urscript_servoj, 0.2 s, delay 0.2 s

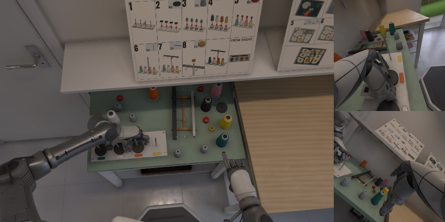R joints -46 26 -26 135 -50 -21 52, 319 -239 948, 55 0 -84, 83 15 54, 72, tips 9 -10 133, 17 108 135, 6 48 86, -11 43 77. L joints 37 41 -69 92 87 -41 -25, 487 104 761, -32 -12 -94, -35 94 0, 39, tips 13 -13 128, 16 -89 129, 7 -47 80, -11 -44 71. Torso joints 848. Base. Camera 151 -5 1884, 41 -3 -91, -8 -100 0
servoj([-0.8053, 0.4617, -0.4548, 2.3553, -0.8644, -0.3729, 0.9118]) # right
rq_move(78) # right
set_thumb([0.009, -0.010, 0.133]) # right
set_index([0.017, 0.108, 0.135]) # right
set_middle([0.006, 0.048, 0.086]) # right
set_ring([-0.011, 0.043, 0.077]) # right
servoj([0.6402, 0.7209, -1.2079, 1.6061, 1.5193, -0.7198, -0.4425]) # left
rq_move(160) # left
set_thumb([0.013, -0.013, 0.128]) # left
set_index([0.016, -0.089, 0.129]) # left
set_middle([0.007, -0.047, 0.080]) # left
set_ring([-0.011, -0.044, 0.071]) # left
set_torso([0.848])
set_base([0.000, 0.000, 0.0000])

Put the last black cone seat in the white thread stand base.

servoj([-0.7685, 0.4935, -0.4597, 2.3539, -0.8264, -0.4117, 0.9116]) # right
rq_move(96) # right
set_thumb([0.010, -0.003, 0.134]) # right
set_index([0.016, 0.105, 0.135]) # right
set_middle([0.006, 0.047, 0.080]) # right
set_ring([-0.010, 0.043, 0.071]) # right
servoj([0.6450, 0.7332, -1.2059, 1.6305, 1.5117, -0.7246, -0.4207]) # left
rq_move(158) # left
set_thumb([0.013, -0.012, 0.128]) # left
set_index([0.017, -0.088, 0.130]) # left
set_base([0.000, 0.000, -0.0004])
